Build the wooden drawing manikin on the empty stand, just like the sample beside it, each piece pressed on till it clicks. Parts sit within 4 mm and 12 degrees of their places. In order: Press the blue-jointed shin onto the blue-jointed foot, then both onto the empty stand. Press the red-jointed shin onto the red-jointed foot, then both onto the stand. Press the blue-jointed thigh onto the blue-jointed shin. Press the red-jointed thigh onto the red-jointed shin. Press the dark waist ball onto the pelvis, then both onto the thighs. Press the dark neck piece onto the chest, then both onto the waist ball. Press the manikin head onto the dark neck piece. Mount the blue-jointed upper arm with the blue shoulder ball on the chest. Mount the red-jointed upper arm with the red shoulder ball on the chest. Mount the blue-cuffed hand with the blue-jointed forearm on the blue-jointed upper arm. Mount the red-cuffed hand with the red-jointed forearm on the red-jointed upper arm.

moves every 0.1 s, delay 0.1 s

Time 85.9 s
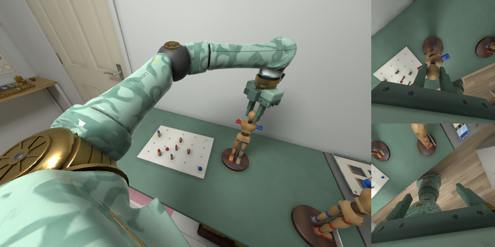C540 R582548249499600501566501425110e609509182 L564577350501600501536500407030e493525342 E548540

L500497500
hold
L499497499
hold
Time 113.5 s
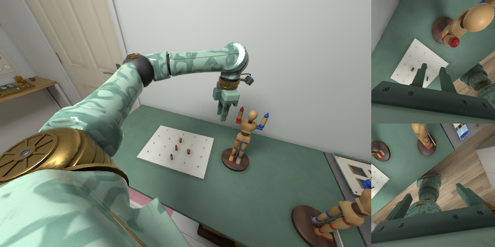C540 R582548249499600501566501425110e608509182 L537581356500600500508500400033e465533351 E548540

L456547502500504500500
L456547502500504500500
L456546502500504501500
L459546502499504501500
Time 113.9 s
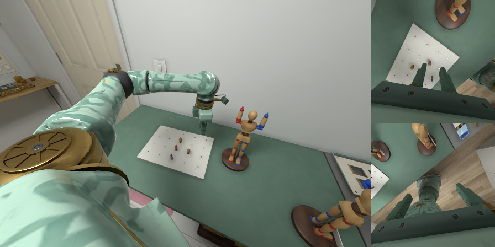C540 R582548249499600501566501425110e608509182 L519601358501600501502501400033e447543351 E548540

L465550502499504500500
L475549501500503500500
L486542500501503500500
L495532500
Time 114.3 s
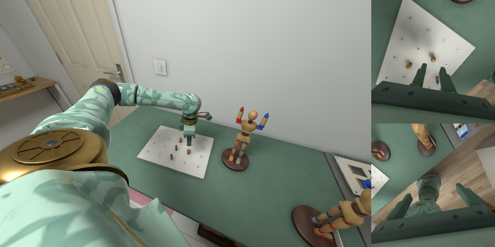C540 R582548249499600501566501425110e608509182 L504623359500600500496500400033e436550348 E548540

L500519500500501500500
L501509500
L501503500
L501501499
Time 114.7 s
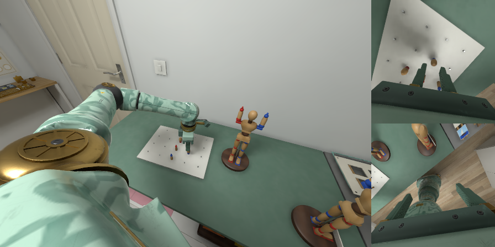C540 R582548249499600501566501425110e608509182 L504630359500600500494500400033e436553348 E548540

hold
L500500500
L500500500
hold
L500501499
L502507499
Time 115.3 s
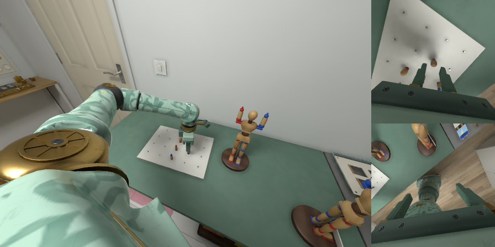C540 R582548249499600501566501425110e608509182 L504631359500600500495500400033e437554348 E548540

L503514498
L502518499
L500519499
L500514500
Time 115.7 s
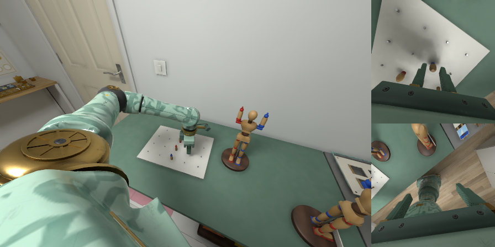C540 R582548249499600501566501425110e608509182 L505637359500600500495500400033e439556348 E548540

L500510499500500500467
hold
L499502500
L499500500e500496501
